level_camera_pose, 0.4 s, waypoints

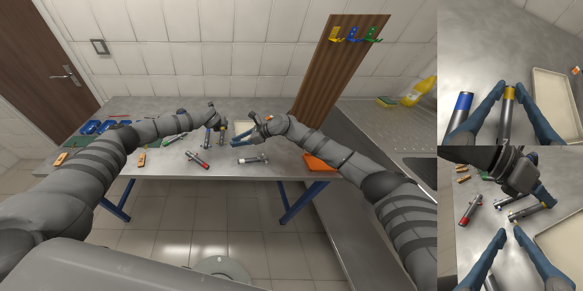R 79 520 526, -71 65 27, 36 0 93, 17. L 23 551 688, 25 72 65, 96 -25 -9, 23. Head 11 46. Camera 578, 0 72 69, 100 0 0
R520630382429565527536500593017 L506638422525572565596475491023 E500500

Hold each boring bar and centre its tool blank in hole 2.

R517635383429565527536500593017 L513638417541572556591474467012
